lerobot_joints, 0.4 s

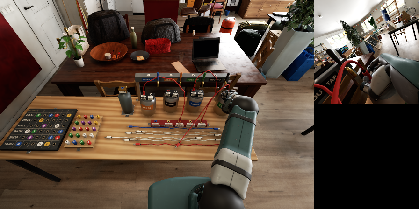R joints 29 76 67 -37 81, 784 -361 215, 94 16 -31, 15 -99 -5, 2, tips 17 35 105, 19 59 108, 6 45 63. Torso joints 801. Base. Camera 16 172 949, 65 -1 -76, -1 -100 0
{"j1.pos": 29.0, "j2.pos": 75.9, "j3.pos": 67.1, "j4.pos": -37.0, "j5.pos": 81.3, "grip.pos": 2, "thumb_x.pos": 16.9, "thumb_y.pos": 35.0, "thumb_z.pos": 104.7, "index_x.pos": 18.8, "index_y.pos": 58.6, "index_z.pos": 107.6, "middle_x.pos": 6.3, "middle_y.pos": 45.3, "middle_z.pos": 62.7, "t1.pos": 800.9, "forward.pos": 0.0, "left.pos": 0.0, "turn_left.pos": 0.0}

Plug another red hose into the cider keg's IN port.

{"j1.pos": 28.9, "j2.pos": 75.6, "j3.pos": 67.4, "j4.pos": -36.8, "j5.pos": 81.0, "grip.pos": 0, "thumb_x.pos": 16.6, "thumb_y.pos": 33.6, "thumb_z.pos": 105.3, "index_x.pos": 19.0, "index_y.pos": 59.1, "index_z.pos": 107.7, "middle_x.pos": 6.3, "middle_y.pos": 45.3, "middle_z.pos": 62.8, "t1.pos": 800.6, "forward.pos": -0.1, "left.pos": 0.0, "turn_left.pos": 0.0}
